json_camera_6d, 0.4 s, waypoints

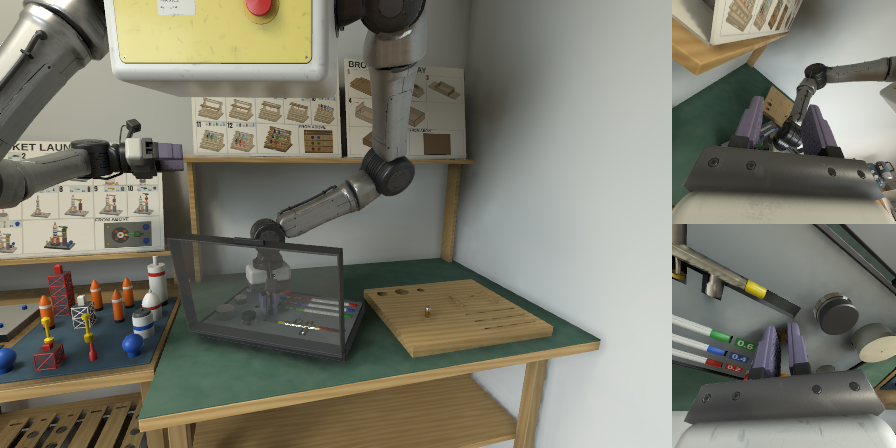R -160 197 816, -2 98 22, -91 8 -42, 13. L -387 -161 833, 91 -7 40, 36 -31 -88, 47. Base. Camera 422, 2 -98 -22
{"right": {"position": [-0.160, 0.197, 0.816], "rotation": [0.424, 0.204, -0.882, -0.905, 0.076, -0.418], "gripper": 0.013}, "left": {"position": [-0.387, -0.161, 0.833], "rotation": [-0.189, -0.948, 0.256, 0.358, -0.309, -0.881], "gripper": 0.047}, "base": [0.000, 0.000, 0.000]}

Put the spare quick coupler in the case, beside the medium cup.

{"right": {"position": [-0.115, 0.143, 0.807], "rotation": [0.424, 0.205, -0.882, -0.905, 0.075, -0.418], "gripper": 0.025}, "left": {"position": [-0.387, -0.161, 0.833], "rotation": [-0.185, -0.952, 0.244, 0.363, -0.297, -0.884], "gripper": 0.047}, "base": [0.000, 0.000, 0.000]}
